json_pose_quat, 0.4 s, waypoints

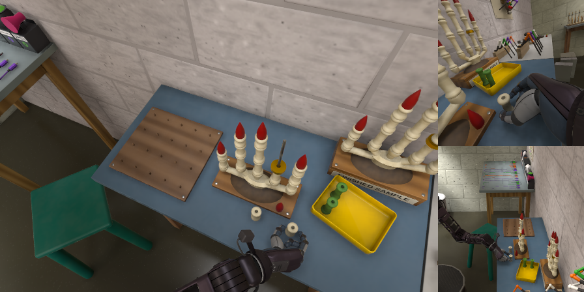R 405 -586 20, 75 -33 -58, -41 -91 0, 17, tips 13 19 104, 13 60 105, 5 37 62, -8 34 55, -18 33 50. Base. Camera 270 -460 672, 51 4 -86, -6 -100 -8
{"arm": {"position": [0.405, -0.586, 0.020], "rotation": [0.096, 0.868, -0.185, 0.450], "gripper": 0.017, "thumb": [0.013, 0.019, 0.104], "index": [0.013, 0.060, 0.105], "middle": [0.005, 0.037, 0.062], "ring": [-0.008, 0.034, 0.055], "little": [-0.018, 0.033, 0.050]}, "base": [0.000, 0.000, 0.000]}

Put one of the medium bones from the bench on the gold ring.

{"arm": {"position": [0.407, -0.588, 0.019], "rotation": [0.097, 0.868, -0.187, 0.450], "gripper": 0.018, "thumb": [0.013, 0.018, 0.104], "middle": [0.005, 0.037, 0.063]}}
